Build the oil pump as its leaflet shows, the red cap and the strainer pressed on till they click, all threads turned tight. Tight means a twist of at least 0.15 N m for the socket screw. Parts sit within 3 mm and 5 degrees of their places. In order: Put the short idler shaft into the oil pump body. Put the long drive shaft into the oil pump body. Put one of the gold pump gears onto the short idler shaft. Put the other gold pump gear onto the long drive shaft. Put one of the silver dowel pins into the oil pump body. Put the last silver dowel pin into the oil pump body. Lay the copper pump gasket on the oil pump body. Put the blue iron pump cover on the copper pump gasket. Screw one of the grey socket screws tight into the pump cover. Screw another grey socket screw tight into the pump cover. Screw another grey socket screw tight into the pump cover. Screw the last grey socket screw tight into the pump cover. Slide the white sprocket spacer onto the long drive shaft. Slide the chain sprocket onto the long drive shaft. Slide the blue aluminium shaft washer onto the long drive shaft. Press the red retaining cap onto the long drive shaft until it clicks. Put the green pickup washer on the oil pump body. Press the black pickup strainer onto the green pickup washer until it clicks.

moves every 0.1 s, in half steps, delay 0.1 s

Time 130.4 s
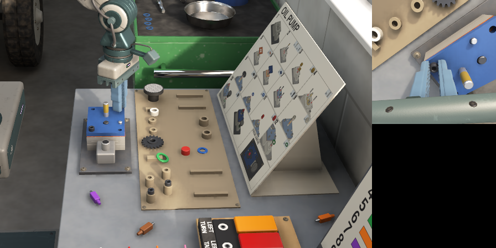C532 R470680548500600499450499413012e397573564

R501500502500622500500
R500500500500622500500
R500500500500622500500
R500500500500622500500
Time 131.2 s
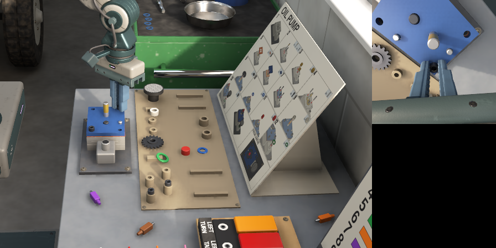C532 R470680548499600500426499568012e399573567

R500500500500572500500
R500500500500528500500
hold
hold
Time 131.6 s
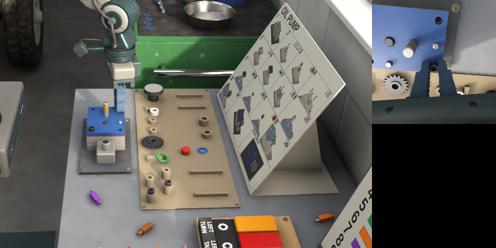C532 R470680548499600500473500596012e399573568

R500500500500500500510
R500500500500500500505
hold
hold
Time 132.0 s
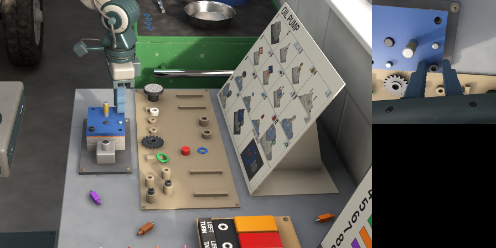C532 R470680548499600500473500596017e399573568

R500500500500492500500
R500500500500450500500
R500500500500404500500
R500500500500382500500
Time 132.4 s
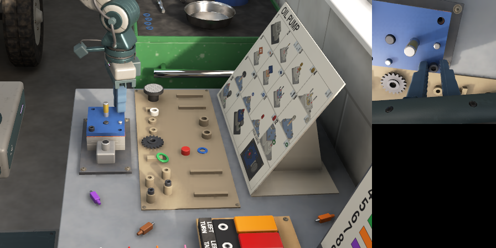C532 R470680548499600500459500591017e399573568

R500500500500378500500
R500500500500378500500
R500498500500378500500
R500500500500378500500
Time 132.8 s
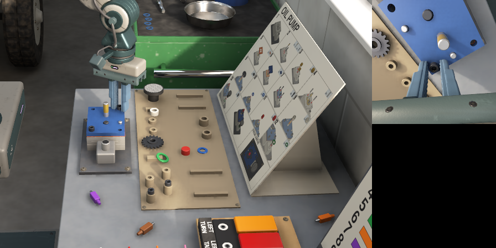C532 R470680548499600499404499527017e399573566

R498500501500378500500
R498500501501378502500
R500500500501378502500
R500500500500378500500
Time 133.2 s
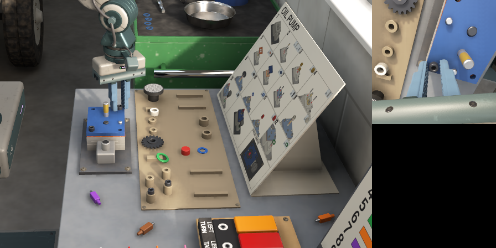C532 R469680548500600499419499442017e398573564

R500500500500378500500
R500500500500378500500
R500500500500376500500
R499500498500376500500
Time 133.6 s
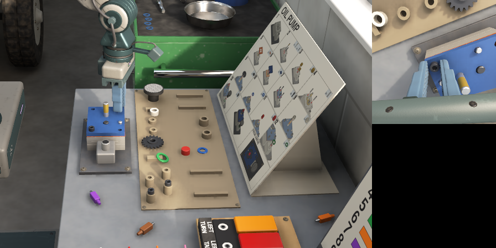C532 R470680548500600499494499400017e397573563

R499500498500378500500
R500500500500378500500
R500500500500378500500
R500500500500378500500
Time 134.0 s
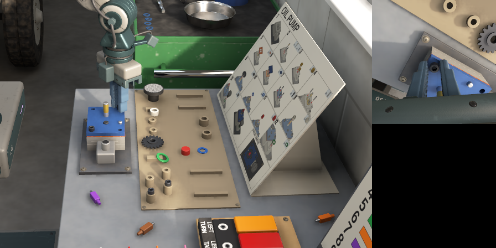C532 R470680548500600500575500434017e397573562

R502500499500378500500
R500500500500378500500
R500500500500378500500
R500500500500378500500
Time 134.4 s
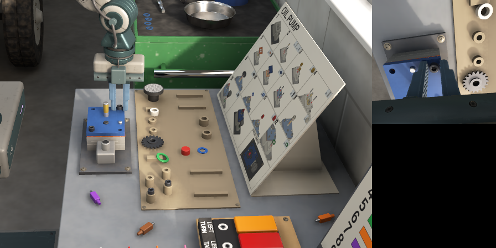C532 R470680548500600501599500517017e397573560

R500500500500386500500
R500500500500426500500
R500500500500472500483
hold
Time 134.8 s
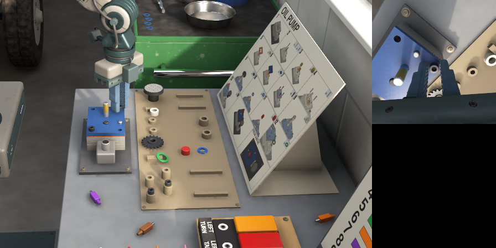C532 R470680548499600500560500580017e397573559

hold
hold
R500500500500508500500
R500500500500550500500
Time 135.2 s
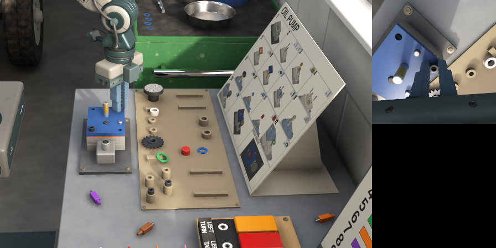C532 R470680548499600500559500581012e397573559

R500500500500596500500
R500500500500618500500
R500500500500622500500
R500500500500622500500
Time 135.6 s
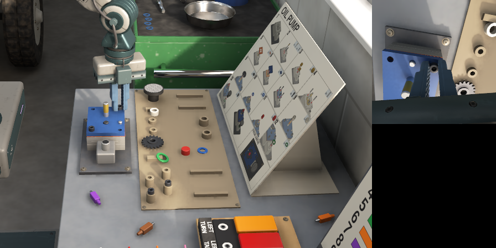C532 R470680548499600501597500525012e397573560

R500500500500622500500
R498500501500622500500
R498500501500622500500
R498500501500622500500
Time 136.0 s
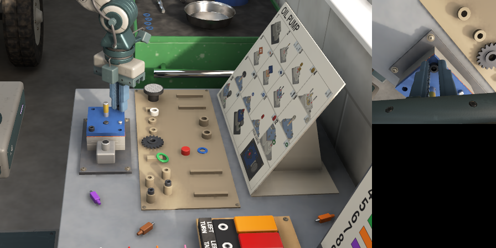C532 R470680548500600500580500440012e397573561

R498500501500622500500
R498500501500622500500
R498500501500622500500
R498500501500622500500
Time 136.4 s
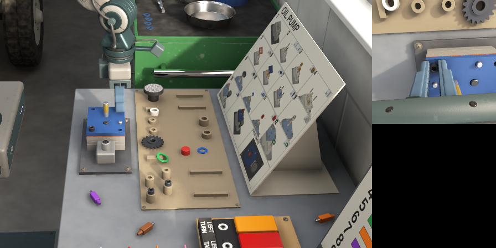C532 R470680548500600500504500400012e397573563

R498500501500622500500
R500500500500622500500
R501500502500624500500
R501500502500624500500
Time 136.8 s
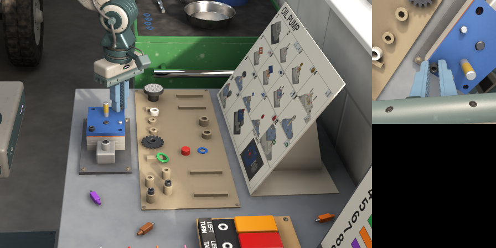C532 R470680548500600499424499435012e398573564

R500500500500622500500
R500500500500622500500
R500500500500624500500
R500500500500624500500
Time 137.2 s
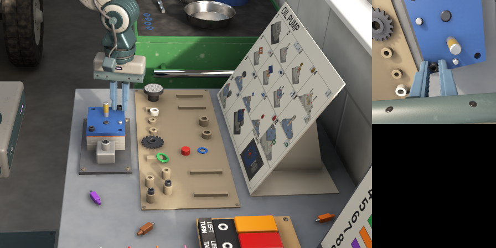C532 R470680548499600499402499518013e399573566

R500500500500624500500
R500500500500622500500
R499500498500614500500
R500500500500574500500
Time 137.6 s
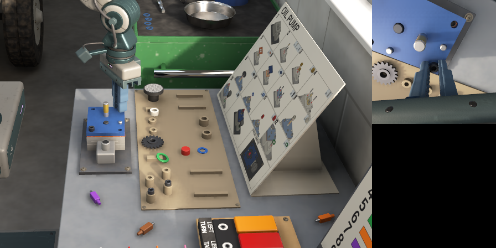C532 R470680548498600500452499588012e399574567

hold
R500500500500506500500
hold
hold
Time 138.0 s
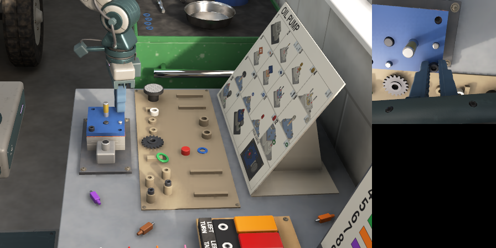C532 R470680548498600500473499596012e400574568

R500500500500500500510
R500500500500500500505
hold
hold
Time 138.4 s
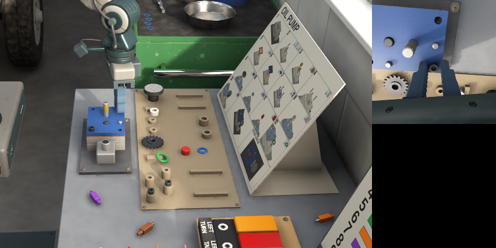C532 R470680548498600500473499596017e400574568

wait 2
R500484500
R500472500
R499474498
R501486497500496500500
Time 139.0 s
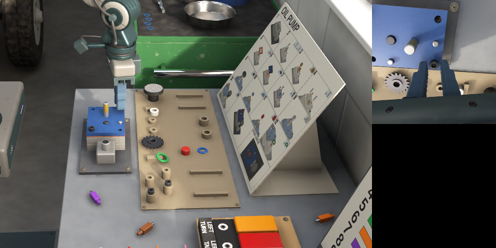C532 R470677548499600500473500596017e398573568

R507496485500480500500
R517498469500460500505
R527500446500434500500
R535500430500412500504
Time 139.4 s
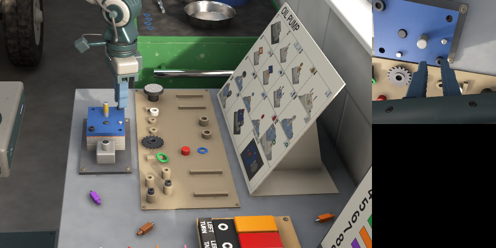C532 R471675544499600500459500591022e399573567

R540502420502400499500
R541500418502396499503
R541500418500396500500
R542500420500396500504
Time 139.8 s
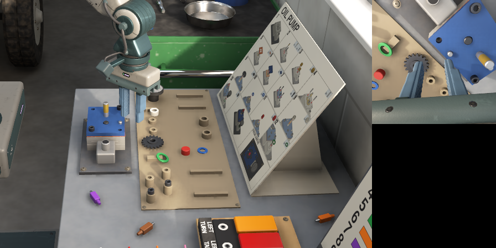C532 R480675529499600500410498544029e409577562

R542500420500396500500e540526446
R541500418501396497500
R538500416501396497500
R540502420500396500500
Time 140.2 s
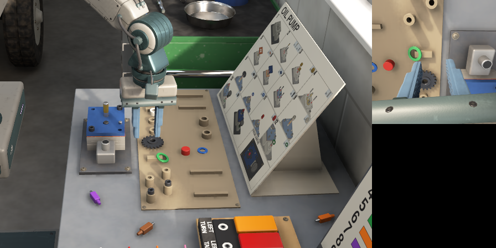C532 R489675511499600500405499470033e418583551

R540502420500398500500
R538502423500402500500
R530506436499420498500
R523516456499442498500
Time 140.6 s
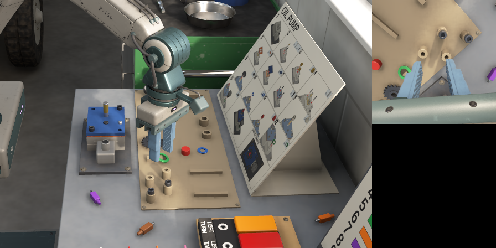C532 R497676495499600501450500414033e426591538

R513522476499468498500
R505526490500486500500
R502518499
hold
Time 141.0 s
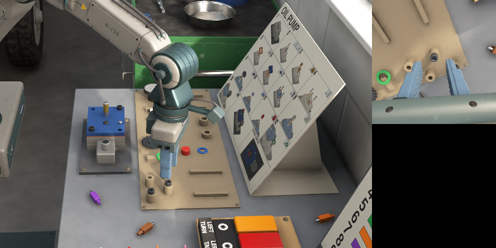C532 R501680488499600501476500403033e429596532

hold
hold
R498510501
R498520501500500500488
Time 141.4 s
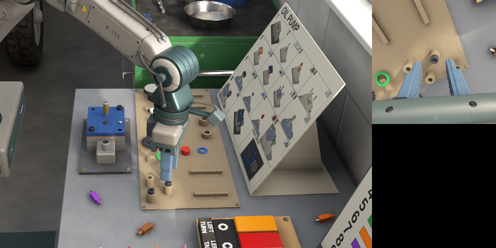C532 R501681488499600500476500403033e429596532

R500526500
R502526499
R500522500
R500514500
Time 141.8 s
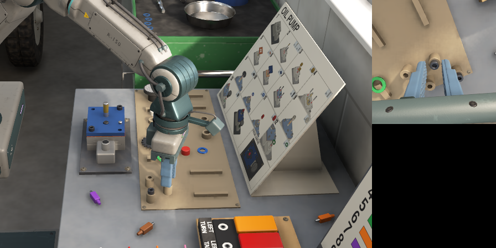C532 R501686488499600501477500403021e430598532

hold
hold
R500500500500500500479
hold
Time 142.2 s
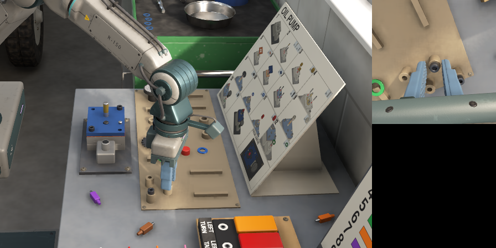C532 R501688488499600500476500403021e431598531

hold
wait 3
R500484500
R500464500
R498440501
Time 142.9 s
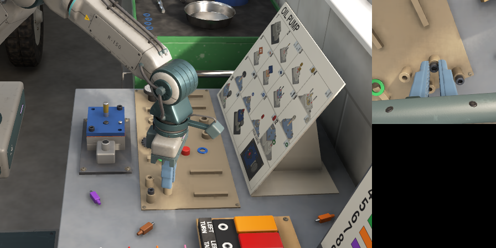C532 R501687488499600501476500403012e431598531

R497430503500498500500
R493444509500482500500
R485468518500462500500
R477488531500436500500
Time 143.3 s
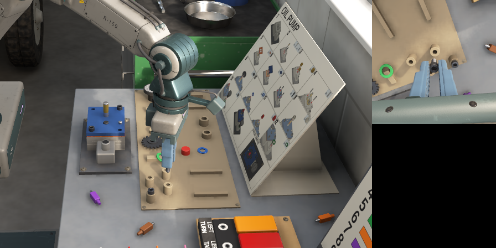C532 R500674489499600500482500402012e427594533

R469496543500414500500
R464500549500402500500
R464500547500400500500
R464500549500398500500
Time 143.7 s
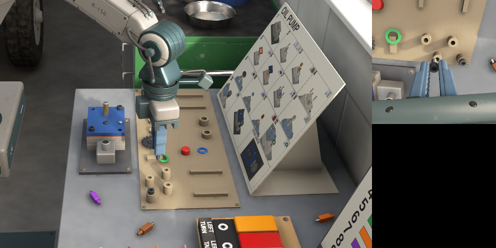C532 R494673497499600500538500408012e419588536

R462498549500398500500
R462498549501398502500
R462500549501398502500
R465500551502398499500
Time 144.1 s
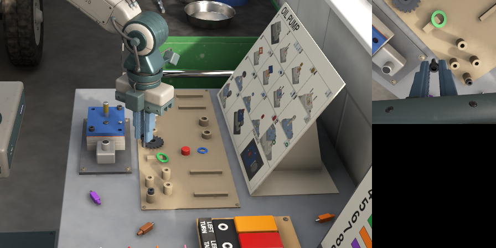C532 R486672507500600500591500458012e410582539

R464500549502398499500
R464500549500396500500
R464500549500400500500
R469498543500412500500
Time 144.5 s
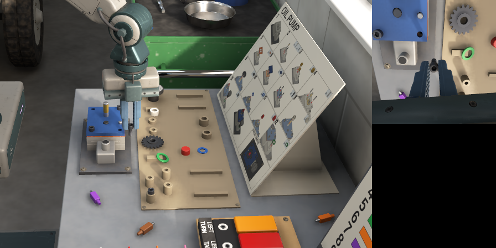C532 R478673518500600500595500532012e402577543

R476500534501430502500
R486502520501456502500
R493502509500480500500
R497500503502494499500
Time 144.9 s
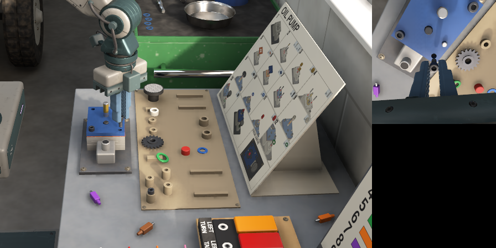C532 R473673525499600500567501575012e397575546

hold
R502502499500500500500
hold
hold
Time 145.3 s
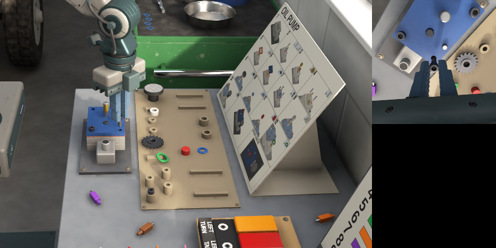C532 R472673526500600501564500576012e396575546

R499506498
R499512498
R500512500
R500510500
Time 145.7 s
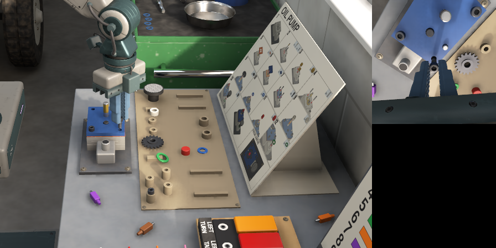C532 R472674525500600500564500576012e397575546

R500510500
R500512500
R500512500
R500510500
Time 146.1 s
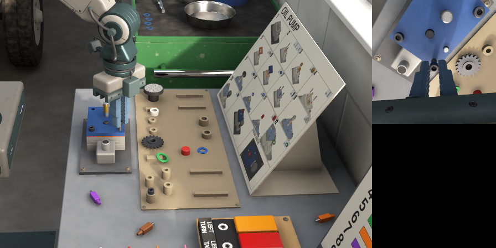C532 R472677525500600500564500576012e398575545

R500510500
R500510500
hold
R500502500
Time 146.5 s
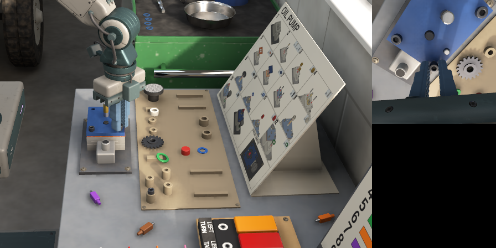C532 R472679525500600500564500576012e399576544

hold
hold
R500502500500550500500
R500500500500600500500
R500500500500620500500
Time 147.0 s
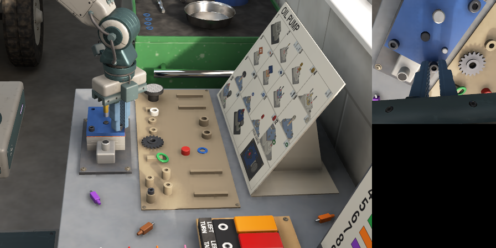C532 R472679525500600500581500559012e399576545

R500500500500622500500
R500500500500622500500e503500508
R501500502500622500500
R501500502500622500500
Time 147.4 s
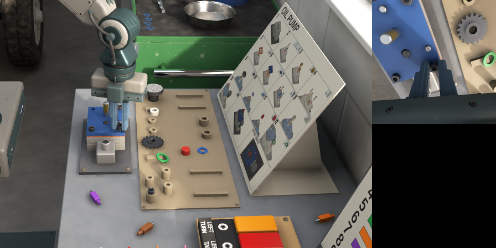C532 R472679525500600500597500474012e400576547

R501500502500622500500
R501500502500622500500
R501500502500622500500
R501500502500622500500
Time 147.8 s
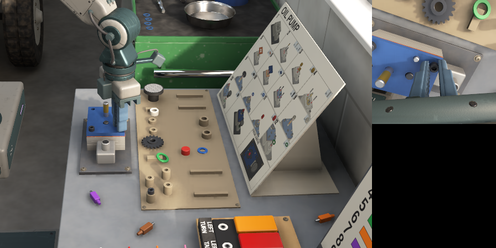C532 R472679525500600500540500409012e400575550

R503500501500622500500
R503500501500622500500
R502500499500622500500
R502500499500622500500
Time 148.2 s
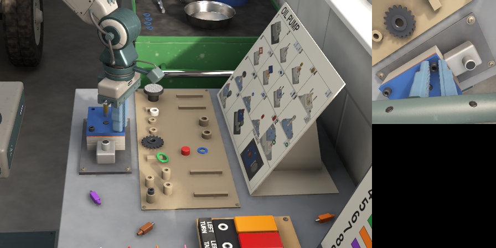C532 R472679525499600500454500411012e402575552

R502500499500622500500
R502500499500624500500
R502500499498624501500
R502500499498622501500
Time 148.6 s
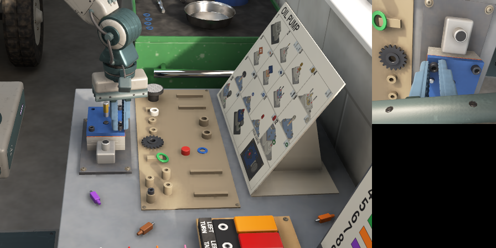C532 R472679525499600500402499481012e403575555

R502500499499622498500
R502500499499622498500
R502500499500622500500
R502500499500622500500e501500504
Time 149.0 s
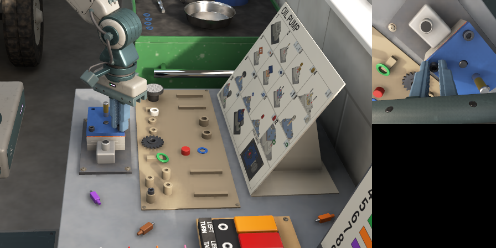C532 R472679525499600500424499564012e404576557

R502500499499614498500
R501500497499572498500
R500500500500528500500
hold
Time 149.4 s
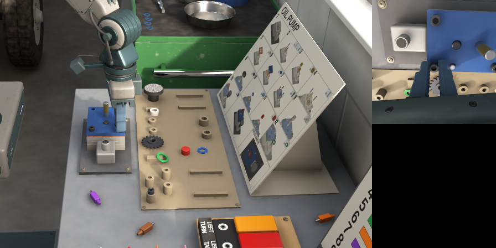C532 R472679525499600501479499598012e404576558

hold
R500500500500500500510
R499500498500500500505
R500500500500492500500
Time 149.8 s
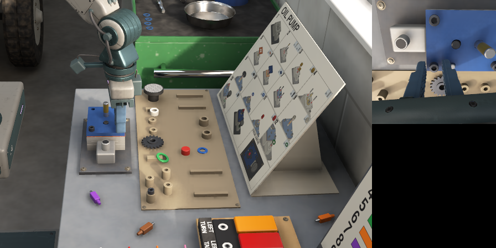C532 R472679525499600501480499598022e404576558

R502500499500450500500
R502500499500404500500
R500500500500382500500
R500498500500378500500
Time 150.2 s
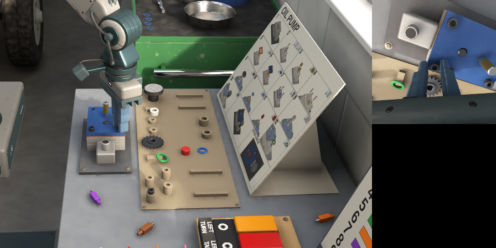C532 R473679525499600500438499579017e404576558

R501498502500378500500
R500500500500378500500
R498500501500378500500
R498500501500378500500
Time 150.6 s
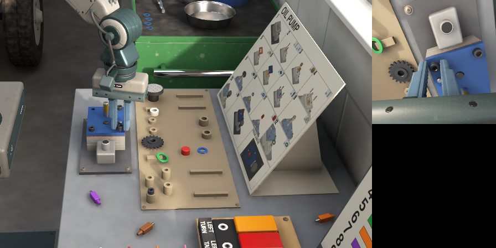C532 R473679525499600500400499501017e403575556

R500500500500378500500
R501500502500378500500
R501500502500378500500
R498500501500378500500
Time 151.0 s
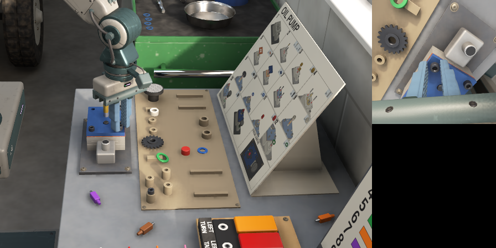C532 R473679526500600500437499423017e402575554

R497500499501378502500
R499500498501378502500
R500500500500378500500
R500500500500376500500e491500482
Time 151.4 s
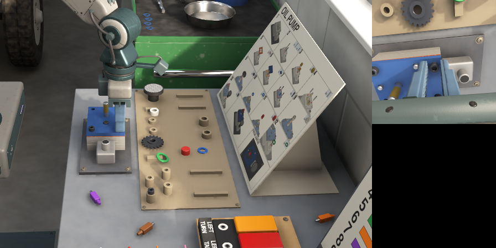C532 R472679525499600500521500402017e401575552

R498500501500376500500
R499500498500378500500
R500500500500378500500
R500500500500378500500
